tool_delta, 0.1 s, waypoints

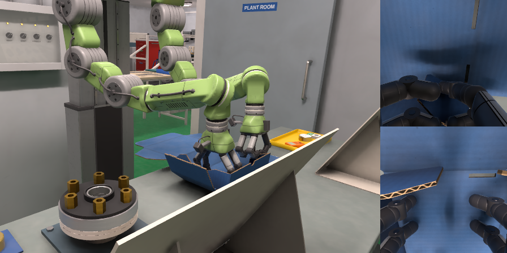R 96 371 790, 9 99 8, -76 1 65, 62, tips 19 -39 146, 18 38 144, -18 42 146, -18 -42 147. L 216 353 874, 5 99 -15, 65 8 76, 0, tips 0 0 147, 18 -11 108, -18 -11 106, -18 11 108. Base. Camera 1269, 1 27 96, 100 -5 0

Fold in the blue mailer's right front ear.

R503505517498498499506t500498501i500504503m500500500r500500500 L488488511500500500500t500500500i500499501m500499502r500500501 B501500500
